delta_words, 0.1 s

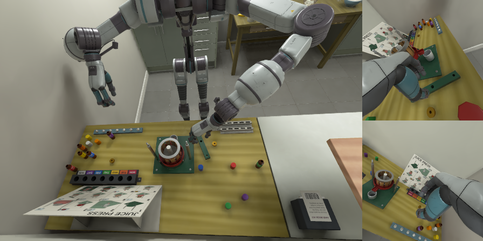R -396 531 514, 0 100 -3, -2 -3 -100, 41, tips 21 27 153, 34 89 154, 9 88 155. L 8 815 426, 0 100 0, 96 0 29, 45, tips 21 -26 153, 34 -91 155, 9 -91 154. Base. Camera 899, -10 82 56, 99 13 0

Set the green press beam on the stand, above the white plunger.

R right 1 close 1t500500500i500500500m500500500 L right 1 down 11 tipaway 0 close 1t500500500i500500500m500501500 B500500500
